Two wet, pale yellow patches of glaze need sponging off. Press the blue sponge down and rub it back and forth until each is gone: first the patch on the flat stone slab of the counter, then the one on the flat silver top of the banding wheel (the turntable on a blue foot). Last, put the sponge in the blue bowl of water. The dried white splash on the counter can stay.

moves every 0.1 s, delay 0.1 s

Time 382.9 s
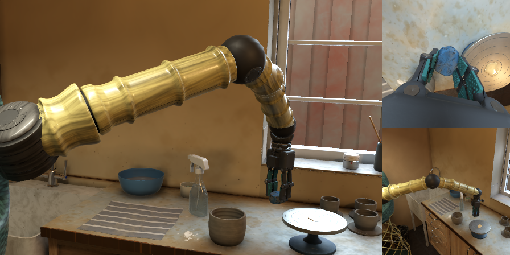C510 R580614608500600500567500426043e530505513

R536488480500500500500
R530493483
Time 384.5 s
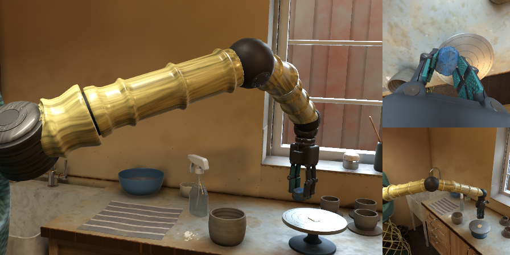C510 R595609599500600500567500426043e533506506

R506501489
R510502478
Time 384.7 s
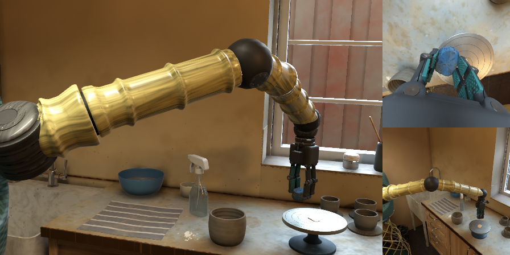C510 R596609597500600500567500426043e534507504

R512505468
R512510465e511505471
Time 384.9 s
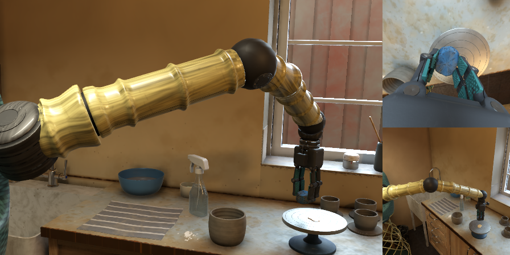C510 R598610592500600500567500426043e534507502

R508517476e509510481
R503522489e505512495
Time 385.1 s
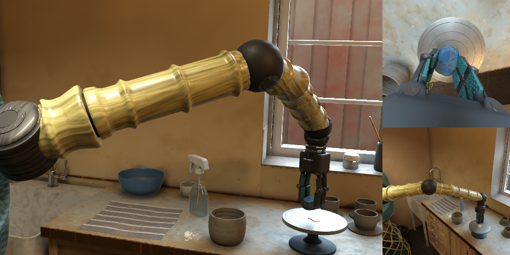C510 R601613585500600500567500426043e537507495

R499520498
R496514498
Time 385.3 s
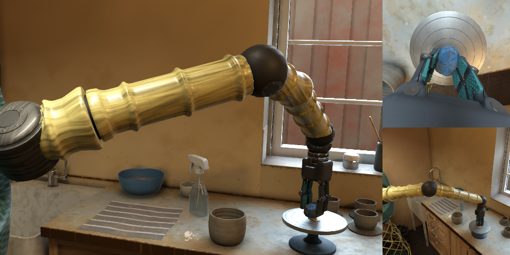C510 R602620583500600500567500426043e538510494

R492505491
R488499482
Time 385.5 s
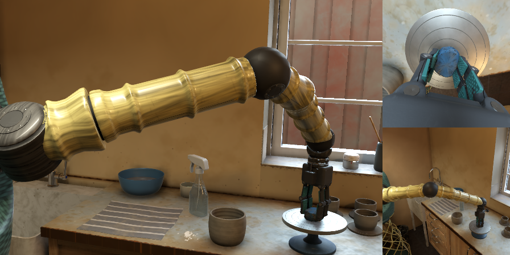C510 R601622582500600500567500426043e538509493

R487499479
R490499485
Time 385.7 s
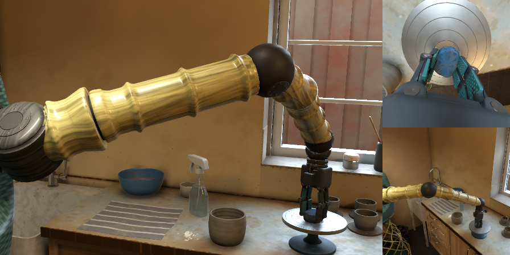C510 R600621578500600500567500426043e538508490

R500499507
R509500529e498521534
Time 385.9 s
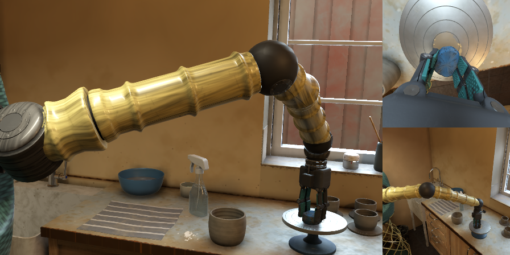C510 R599621577500600501567500426043e538507488

R512502541e496528546
R511502536
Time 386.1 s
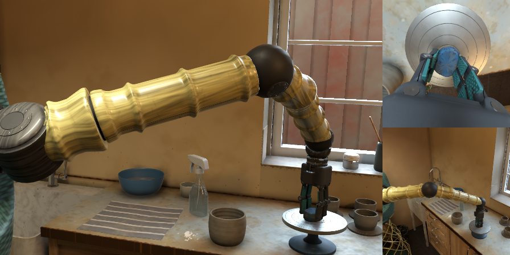C510 R602621584500600500567500426043e537509493

R503500514
R495500491
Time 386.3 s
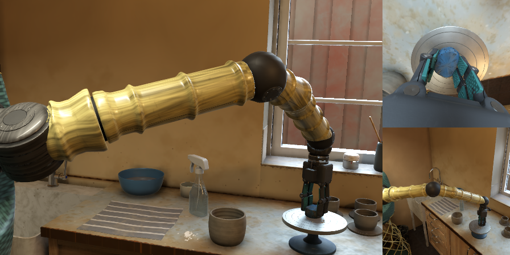C510 R604621590500600499567500426043e536513503

R492500479
R494501479
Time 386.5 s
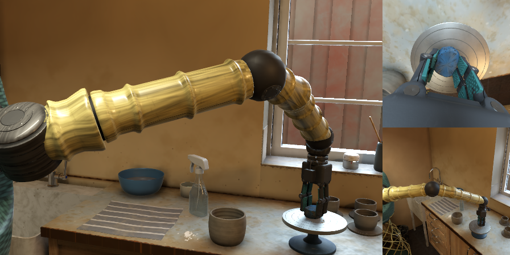C510 R603621587500600500567500426043e536512500

R506502490
R519503499
